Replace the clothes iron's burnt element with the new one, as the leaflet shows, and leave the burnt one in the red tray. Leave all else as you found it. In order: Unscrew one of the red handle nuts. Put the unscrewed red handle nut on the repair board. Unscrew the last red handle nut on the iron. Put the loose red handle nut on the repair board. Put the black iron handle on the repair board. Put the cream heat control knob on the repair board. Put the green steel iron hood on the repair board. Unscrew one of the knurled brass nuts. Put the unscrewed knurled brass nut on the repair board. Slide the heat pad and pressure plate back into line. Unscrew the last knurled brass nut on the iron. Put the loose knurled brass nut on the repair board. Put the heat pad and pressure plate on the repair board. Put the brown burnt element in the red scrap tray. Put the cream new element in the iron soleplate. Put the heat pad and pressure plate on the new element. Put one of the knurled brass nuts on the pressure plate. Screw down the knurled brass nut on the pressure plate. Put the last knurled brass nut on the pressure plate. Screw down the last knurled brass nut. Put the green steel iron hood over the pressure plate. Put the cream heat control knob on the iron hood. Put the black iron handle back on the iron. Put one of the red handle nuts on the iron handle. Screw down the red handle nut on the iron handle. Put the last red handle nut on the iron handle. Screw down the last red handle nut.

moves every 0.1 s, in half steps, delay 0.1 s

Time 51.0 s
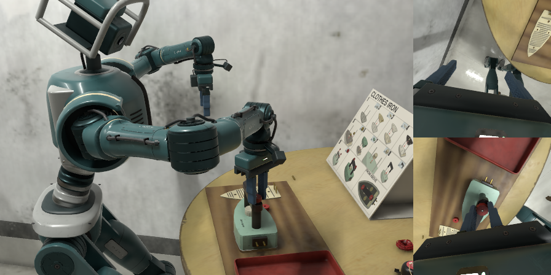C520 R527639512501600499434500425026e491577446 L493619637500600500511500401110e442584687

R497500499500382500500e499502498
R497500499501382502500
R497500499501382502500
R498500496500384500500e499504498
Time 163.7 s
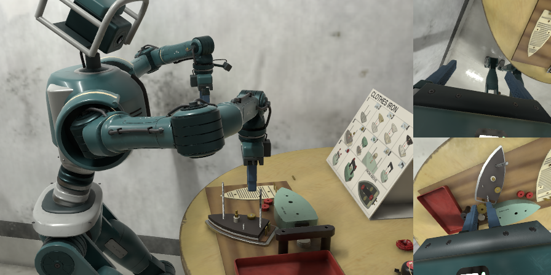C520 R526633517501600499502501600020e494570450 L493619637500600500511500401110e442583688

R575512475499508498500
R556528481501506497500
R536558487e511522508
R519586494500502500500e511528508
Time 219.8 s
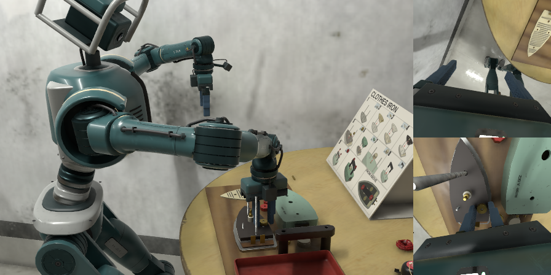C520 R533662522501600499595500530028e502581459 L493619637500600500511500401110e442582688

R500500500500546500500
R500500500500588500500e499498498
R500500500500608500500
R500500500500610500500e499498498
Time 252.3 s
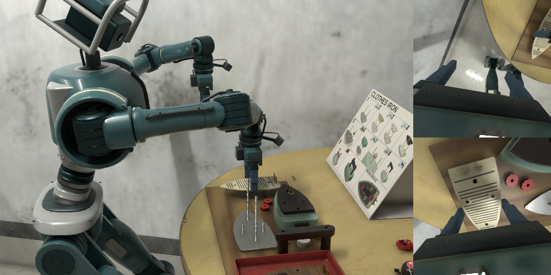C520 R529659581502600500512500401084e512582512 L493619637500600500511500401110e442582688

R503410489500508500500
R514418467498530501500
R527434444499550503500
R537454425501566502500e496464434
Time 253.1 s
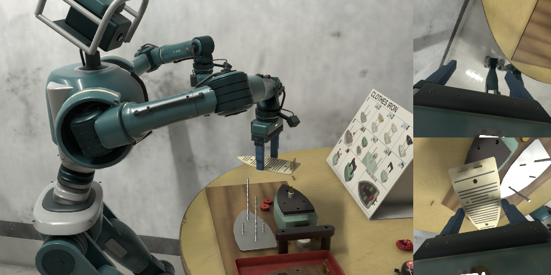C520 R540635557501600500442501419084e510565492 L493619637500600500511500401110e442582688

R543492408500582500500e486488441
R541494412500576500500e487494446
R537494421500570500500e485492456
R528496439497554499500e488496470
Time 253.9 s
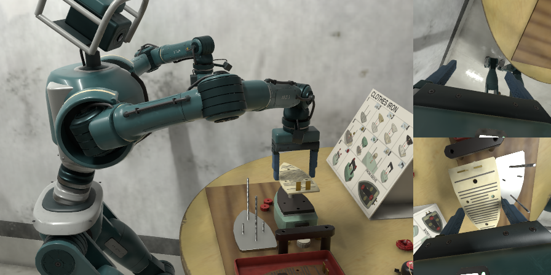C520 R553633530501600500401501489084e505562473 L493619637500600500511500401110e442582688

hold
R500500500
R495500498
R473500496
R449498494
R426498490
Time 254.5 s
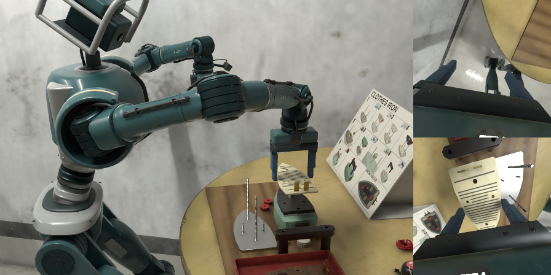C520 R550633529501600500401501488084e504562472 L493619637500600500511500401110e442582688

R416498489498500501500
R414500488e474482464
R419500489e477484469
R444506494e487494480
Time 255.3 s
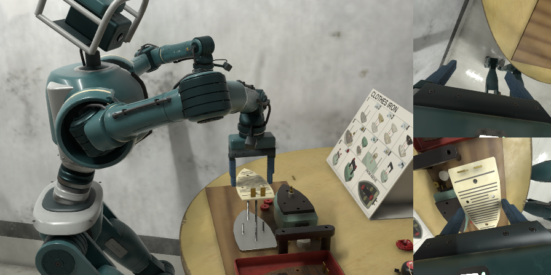C520 R525635527501600499401501488084e497558460 L493619637500600500511500401110e442582688

hold
hold
R500504500502500499500
R502508499503502501500
R501512497
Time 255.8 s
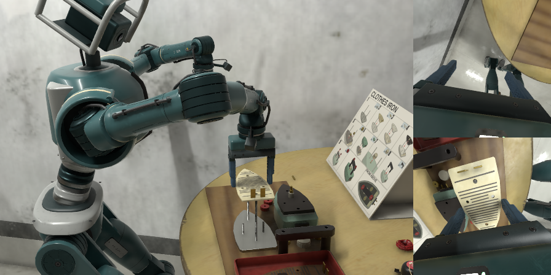C520 R525635527501600500401501488084e497558460 L493619637500600500511500401110e442582688

R500510500
R500506500
R500502500
hold
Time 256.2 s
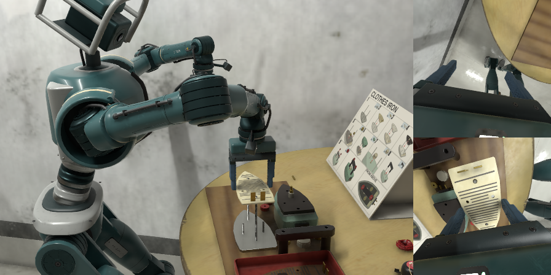C520 R525637526500600501401500489084e498559460 L493619637500600500511500401110e442582688

hold
R500520500
R500542500
R500556500
R500562500
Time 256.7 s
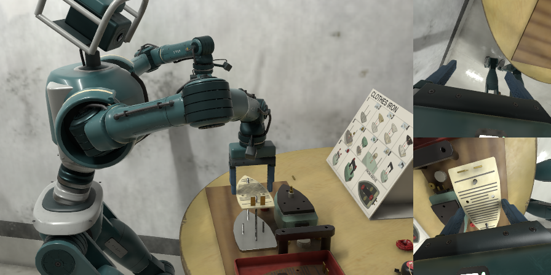C520 R525642526500600501401500489084e499562460 L493619637500600500511500401110e442582688

R500562500
R500562500e514524513
R500562500e513524511
R500558500e513528511
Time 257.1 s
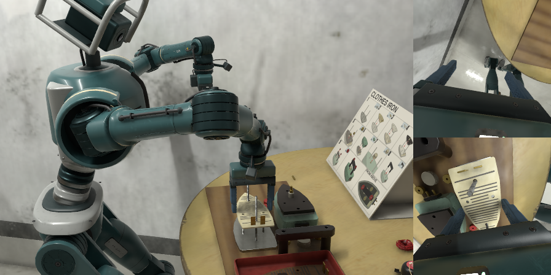C520 R525656526500600500401500489084e502568463 L493619637500600500511500401110e442582688

R500546500e509530504
R500530500e505526502
R500520500502500499500e502522495
R500516500e501518497
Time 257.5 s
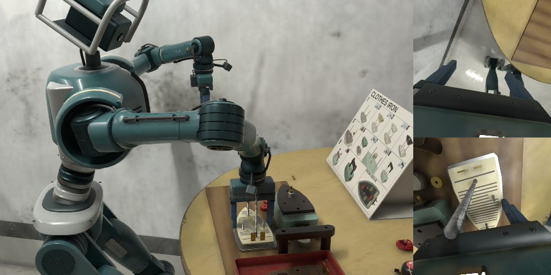C520 R525666526500600500401500489084e504574464 L493619637500600500511500401110e442582688

R500510500e500514496
hold
hold
hold
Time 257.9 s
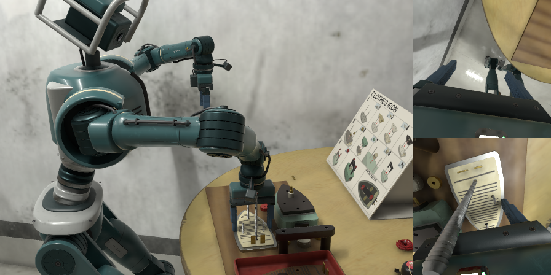C520 R525668526501600501401501489084e504577463 L493619637500600500511500401110e442582688

R500500500
R500498500500500500514
hold
hold
hold
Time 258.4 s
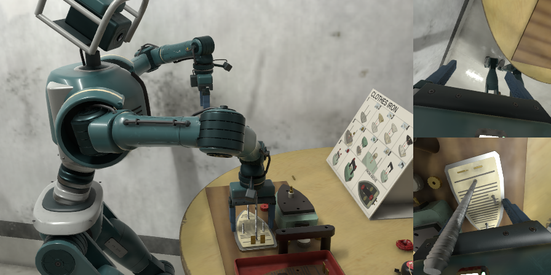C520 R525668526501600501401501489094e504577463 L493619637500600500511500401110e442582688

R500496500
R500480500
R500458500
R500438500
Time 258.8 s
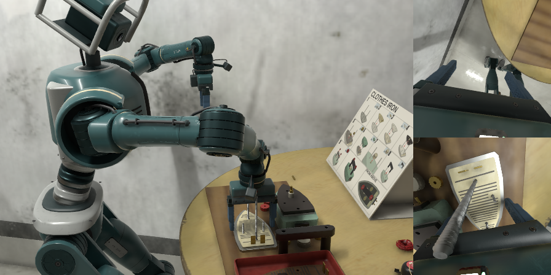C520 R525666526501600501401501489098e504576463 L493619637500600500511500401110e442582688

R500424500
R500412500e482456487
R500406500e480448493
R505414504e486460499
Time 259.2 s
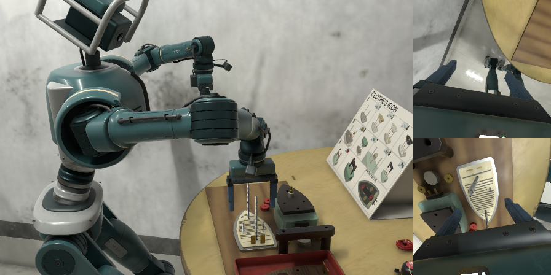C520 R525649526501600501401501489098e501568460 L493619637500600500511500401110e442582688

R516432512498500501500
R543456529
R569476547
R582492555
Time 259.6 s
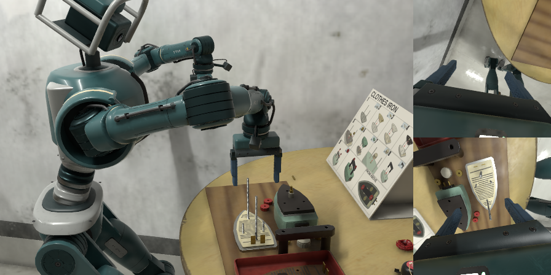C520 R530634530501600501401501489098e500562462 L493619637500600500511500401110e442582688

R586500558499500498500e535508581
R580512555
R572520549498498496500
R549532532
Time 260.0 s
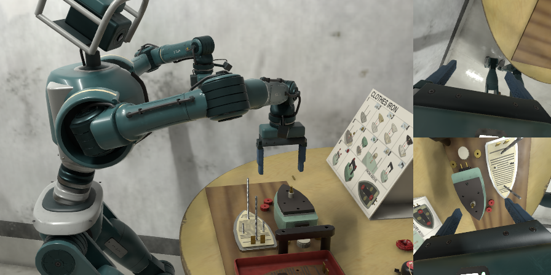C520 R548633542501600500401501489098e508564479 L493619637500600500511500401110e442582688

R524538514
R508526502
hold
hold
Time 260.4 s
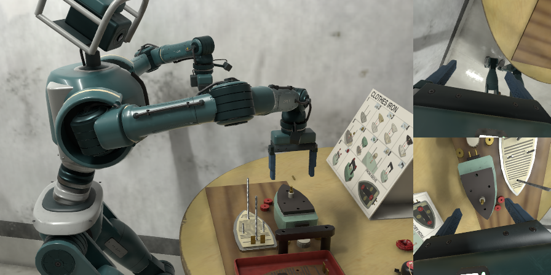C520 R554640546501600499401501488098e511569487 L493619637500600500511500401110e442582688

hold
R500522500
R501544502
R503562501
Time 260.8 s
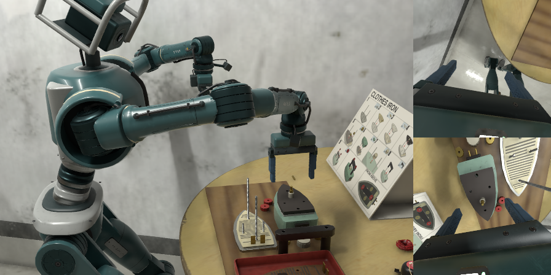C520 R554643546502600499401502488098e511570487 L493619637500600500511500401110e442582688

R502568499e505532504
R499558498503500501500e505526504
R500540500e503516505
R500528500e503514505
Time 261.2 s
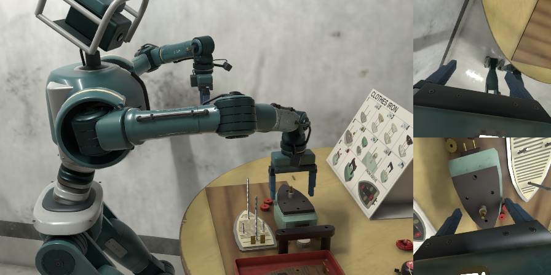C520 R555656546501600500401501488098e512577488 L493619637500600500511500401110e442582688

R500518500
R500508500
R500502500
hold
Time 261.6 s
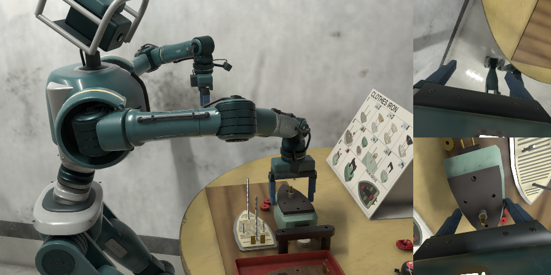C520 R555659546501600500401502488098e512579489 L493619637500600500511500401110e442582688

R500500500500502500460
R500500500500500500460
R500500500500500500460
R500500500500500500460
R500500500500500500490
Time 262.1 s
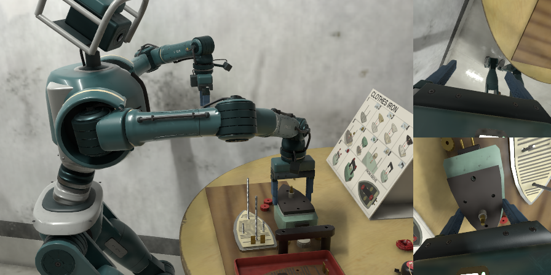C520 R555659546501600500401502488084e512579489 L493619637500600500511500401110e442582688

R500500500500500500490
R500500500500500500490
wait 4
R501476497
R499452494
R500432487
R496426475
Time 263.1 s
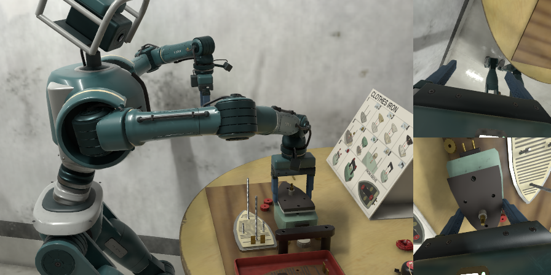C520 R555655545501600500401501488085e512577487 L493619637500600500511500401110e442582688

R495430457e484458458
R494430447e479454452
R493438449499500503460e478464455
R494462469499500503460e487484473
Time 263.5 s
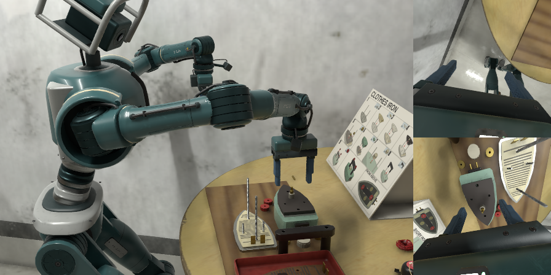C520 R554639537502600501401502489074e508567478 L493619637500600500511500401110e442582688

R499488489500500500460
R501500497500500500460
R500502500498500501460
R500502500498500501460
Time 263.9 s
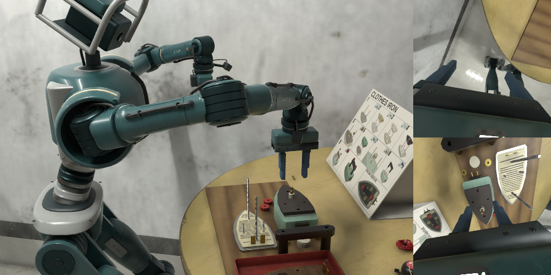C520 R553634533501600501401501488043e507565474 L493619637500600500511500401110e442582688

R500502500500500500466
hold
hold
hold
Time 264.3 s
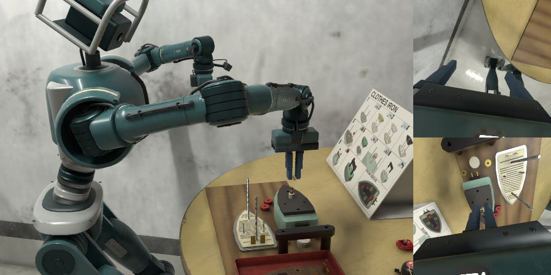C520 R553634533501600500401501488007e507565475 L493619637500600500511500401110e442582688

R502506512500500500540
R504514528500500500540
R505522543500502500540
R506524549500502500540
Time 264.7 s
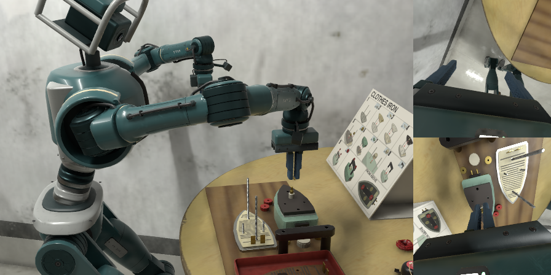C520 R553636536501600500401501488011e508566477 L493619637500600500511500401110e442582688

R507520542498500501540
R505512529499500498540
R501506515499500498540
R500502504500500500540
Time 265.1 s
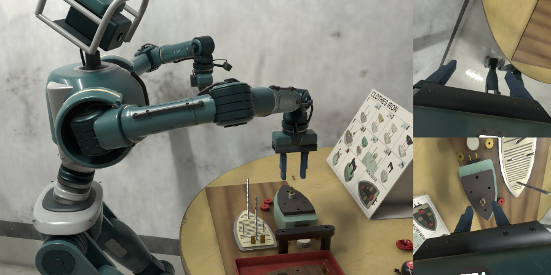C520 R555640544501600499401501489047e510569485 L493619637500600500511500401110e442582688

R500500500500500500540
R500500500500500500533
hold
hold
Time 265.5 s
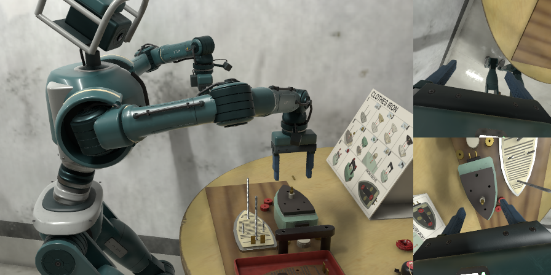C520 R555640545501600499401501489083e511569486 L493619637500600500511500401110e442582688

hold
R500520500
R502542499
R502562499e506526506
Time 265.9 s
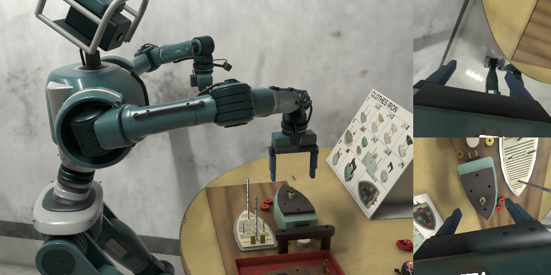C520 R555642545501600499401501489098e511570486 L493619637500600500511500401110e442582688

R500568500e504526507
R500556500
R500540500
R500528500
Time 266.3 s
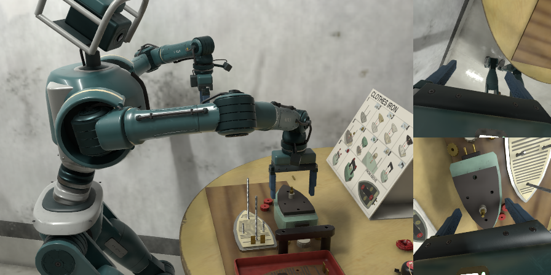C520 R555655545501600499401501489098e512576488 L493619637500600500511500401110e442582688

R500520500
hold
R500502500
R500500500502500499460
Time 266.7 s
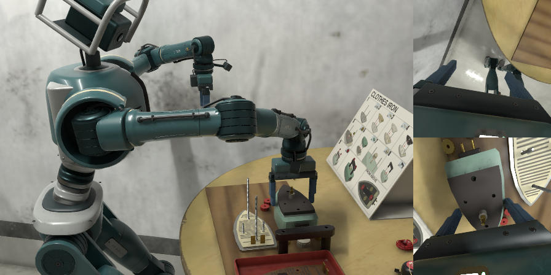C520 R555659545501600499401501489098e512579489 L493619637500600500511500401110e442582688

R500500500502500499460
R500500500500500500460
R502500499500500500460
R500500500500500500490
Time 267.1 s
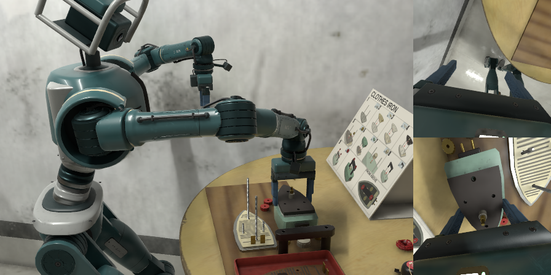C520 R555659545501600500401501489084e512579488 L493619637500600500511500401110e442582688

R500500500500500500490
R500500500500500500490
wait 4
R501476497
R499452494
R500432488
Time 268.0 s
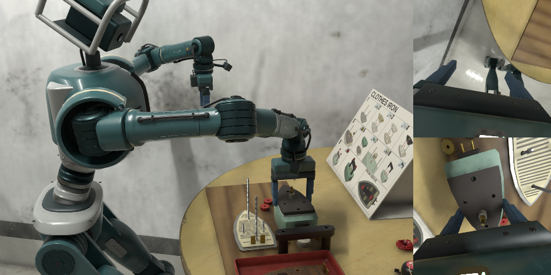C520 R555658544501600499401501489084e512578488 L493619637500600500511500401110e442582688

R495424478e490458473
R495416462e483450461
R494416451e479454452
R492430452e480466454
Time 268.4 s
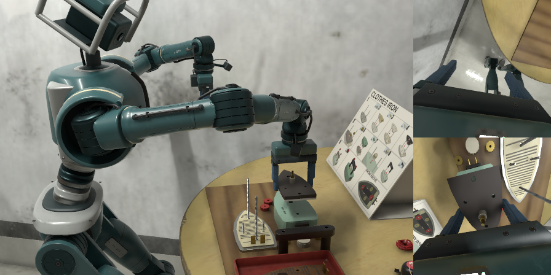C520 R554643539501600500401501489084e510570481 L493619637500600500511500401110e442582688

R493448463500498500500e484476466
R497470481e491486484
Re498498496
R500494500
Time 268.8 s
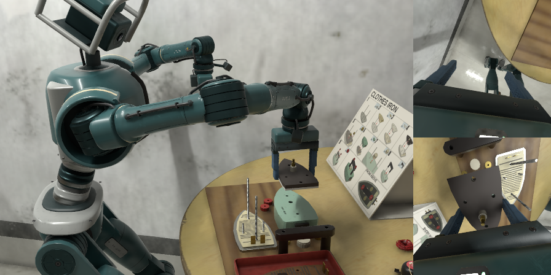C520 R553633531501600500401501488084e506565473 L493619637500600500511500401110e442582688

hold
R495494498
R471494497
R446496493e485484472
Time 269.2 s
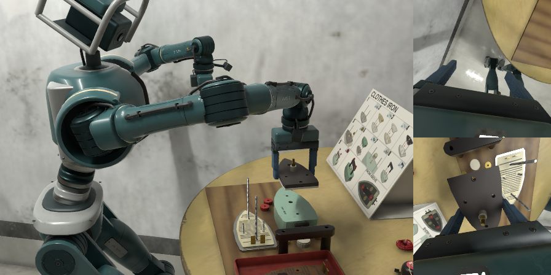C520 R552633531501600500401501488084e506565473 L493619637500600500511500401110e442582688

R425496491e478480464
R414496488498500501500e476484461
R414494488e475486463
R422496490e478488469
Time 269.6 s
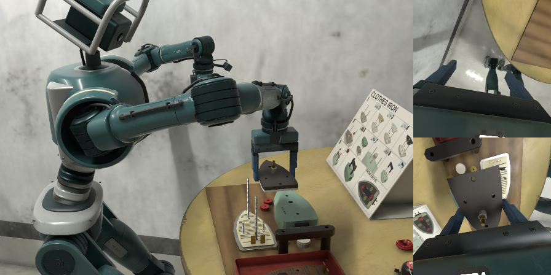C520 R537633530502600500401502488084e502562465 L493619637500600500511500401110e442582688

R445504496e489496483
R470510500e498500496
Re501502502
hold
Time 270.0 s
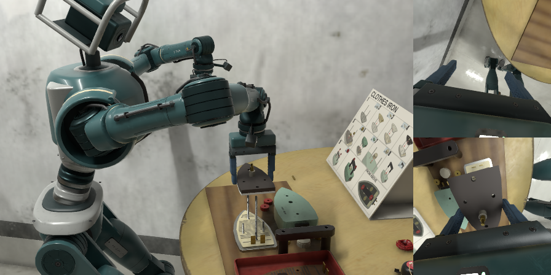C520 R525634528501600499401501488084e499561461 L493619637500600500511500401110e442582688

hold
hold
R499500498
R498506496
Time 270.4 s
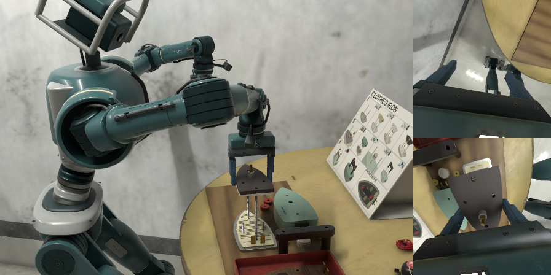C520 R525635529501600499401501488084e499561461 L493619637500600500511500401110e442582688

R498508496
R499506498
hold
hold
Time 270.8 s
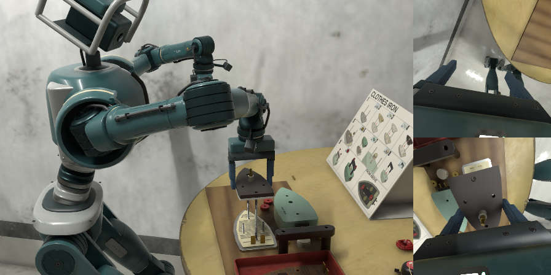C520 R525637528501600499401501488084e499562460 L493619637500600500511500401110e442582688

hold
R498516501
R498538501
R500552500
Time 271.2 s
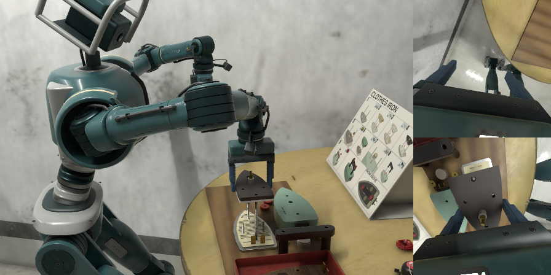C520 R525641528501600499401501488084e499563461 L493619637500600500511500401110e442582688

R500552500e513520511
R498556501e513524511
R500556500e513528511
R500556500e512524514
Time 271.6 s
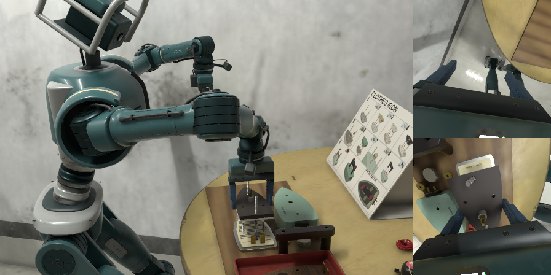C520 R525654528501600499401501488084e502568463 L493619637500600500511500401110e442582688

R500550500
R498536501
R500522500
R500514500
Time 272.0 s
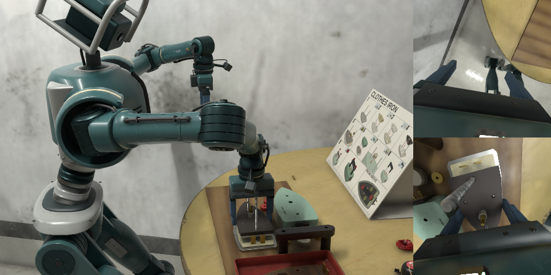C520 R525665528501600499401501488084e505574465 L493619637500600500511500401110e442582688

R500512500
hold
hold
R498496501499500503500
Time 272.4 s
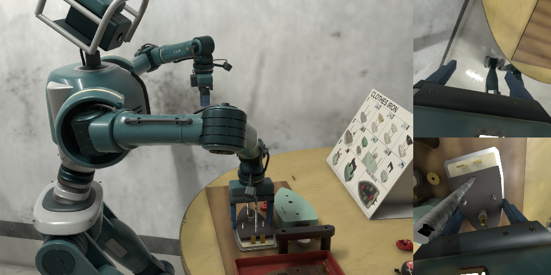C520 R525667528502600499401501488084e505576465 L493619637500600500511500401110e442582688

hold
hold
R500494500500500500500
R500498500500500500514
R500498500
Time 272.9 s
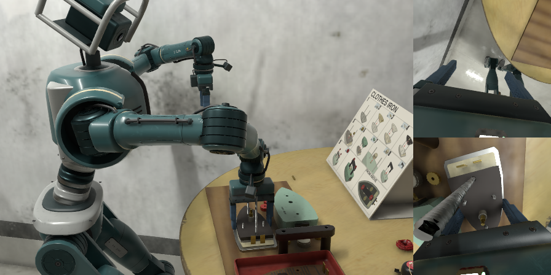C520 R525667528501600499401500488084e505576466 L493619637500600500511500401110e442582688

hold
hold
R499490498
R499470498
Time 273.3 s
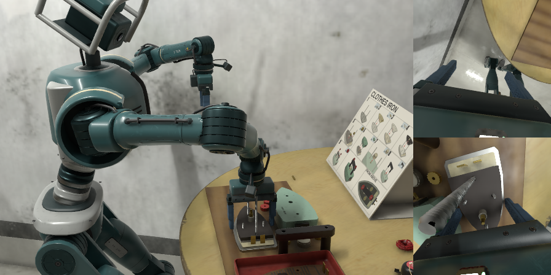C520 R525667528501600499401501488098e505576466 L493619637500600500511500401110e442582688

R500448500
R500432500e487462489
R500418500e484452491
R500406500
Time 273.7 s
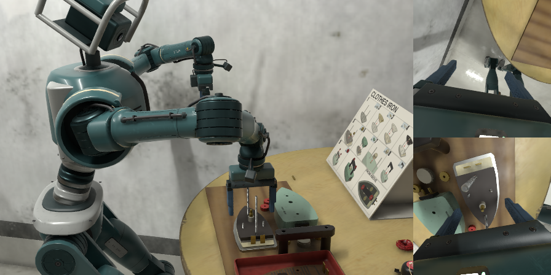C520 R525654528501600499401501488098e503571463 L493619637500600500511500401110e442582688

R504410498500498500500
R511426496500496500500
R534448491500488500460
R565468481500474500460
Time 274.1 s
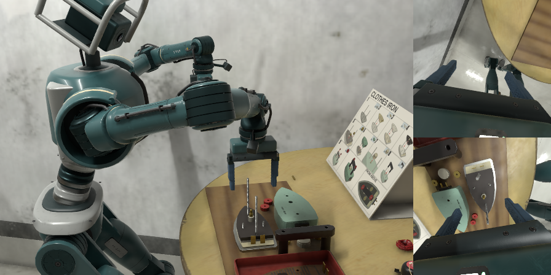C520 R527636527501600500401501486098e499562461 L493619637500600500511500401110e442582688

R586484474500466500460
R597496473500464500500e514512517
R599500473500462500500e518514524
R598502472500460500500e523522531
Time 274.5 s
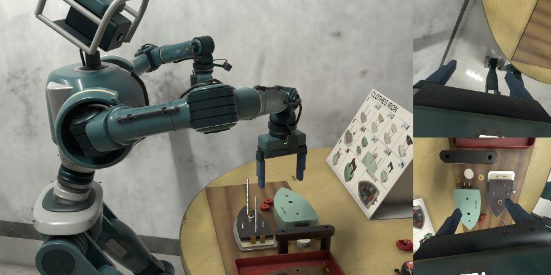C520 R546633522500600500408500462095e501564462 L493619637500600500511500401110e442582688

R594508472499462498460e522524531
R582522476501468497460e524526535
R558542485501478497460
R527564492499490498468
